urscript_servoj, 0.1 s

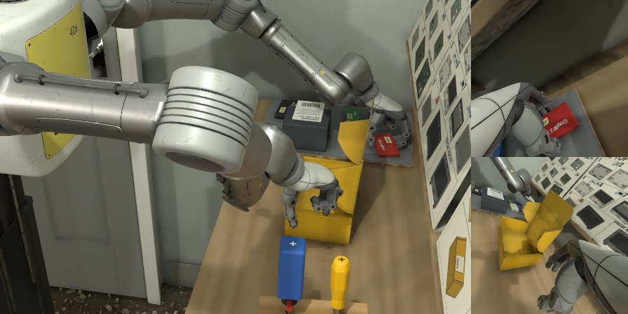R joints 95 39 -120 116 15 -34 108, 568 54 152, 0 9 -100, 76 65 6, 55, tips 13 16 134, 25 86 135, 6 87 135, -11 44 71. L joints 54 65 -86 69 53 -26 59, 739 565 26, 0 0 -100, -97 -22 0, 51, tips 13 -15 134, 26 -83 136, 7 -83 136, -11 -45 61. Torso joints 825. Base. Camera 612 -914 880, -16 83 -53, 98 18 -1
servoj([1.6590, 0.6882, -2.0969, 2.0247, 0.2551, -0.5972, 1.8919]) # right
rq_move(121) # right
set_thumb([0.013, 0.016, 0.134]) # right
set_index([0.025, 0.086, 0.135]) # right
set_middle([0.006, 0.087, 0.135]) # right
set_ring([-0.011, 0.044, 0.071]) # right
servoj([0.9386, 1.1274, -1.4984, 1.1983, 0.9244, -0.4513, 1.0341]) # left
rq_move(128) # left
set_thumb([0.013, -0.015, 0.134]) # left
set_index([0.026, -0.083, 0.136]) # left
set_middle([0.007, -0.083, 0.136]) # left
set_ring([-0.011, -0.045, 0.061]) # left
set_torso([0.825])
set_base([0.000, 0.000, 0.0000])

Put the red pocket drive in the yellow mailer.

servoj([1.6592, 0.6894, -2.0967, 2.0280, 0.2537, -0.5998, 1.8927]) # right
set_thumb([0.013, 0.015, 0.134]) # right
set_index([0.026, 0.086, 0.135]) # right
set_middle([0.006, 0.086, 0.135]) # right
servoj([0.9327, 1.1872, -1.4801, 1.2910, 0.8898, -0.4830, 1.0700]) # left
rq_move(165) # left
set_thumb([0.014, -0.036, 0.130]) # left
set_index([0.025, -0.072, 0.134]) # left
set_middle([0.006, -0.073, 0.133]) # left
set_ring([-0.011, -0.046, 0.060]) # left
set_base([0.000, 0.000, 0.0001])
